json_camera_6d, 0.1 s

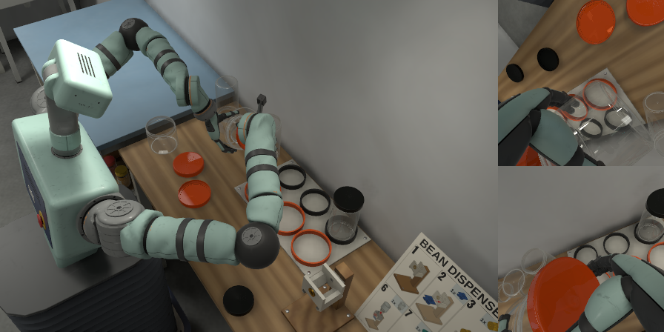R 15 -85 1278, -47 -19 86, 75 44 50, 81, tips 13 -17 100, 18 95 100, 3 95 102. L -42 -100 1335, 76 -1 65, 12 -98 -15, 81, tips 13 12 102, 18 -93 102, 4 -93 104. Base. Camera 1173, 0 -67 -74
{"right": {"position": [0.015, -0.085, 1.278], "rotation": [0.475, -0.877, 0.066, 0.746, 0.442, 0.499], "gripper": 0.081, "thumb": [0.013, -0.017, 0.100], "index": [0.018, 0.095, 0.100], "middle": [0.003, 0.095, 0.102]}, "left": {"position": [-0.042, -0.100, 1.335], "rotation": [-0.641, -0.197, 0.742, 0.123, -0.980, -0.153], "gripper": 0.081, "thumb": [0.013, 0.012, 0.102], "index": [0.018, -0.093, 0.102], "middle": [0.004, -0.093, 0.104]}, "base": [0.000, 0.000, 0.000]}

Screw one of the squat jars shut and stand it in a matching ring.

{"right": {"position": [0.015, -0.085, 1.278], "rotation": [0.475, -0.877, 0.066, 0.746, 0.442, 0.498], "gripper": 0.081, "thumb": [0.011, 0.017, 0.104], "index": [0.016, 0.063, 0.105], "middle": [0.005, 0.074, 0.104]}, "left": {"position": [-0.043, -0.101, 1.335], "rotation": [-0.641, -0.196, 0.742, 0.123, -0.981, -0.153], "gripper": 0.077, "thumb": [0.011, -0.020, 0.105], "index": [0.017, -0.058, 0.106], "middle": [0.005, -0.071, 0.105]}, "base": [0.000, 0.000, 0.000]}
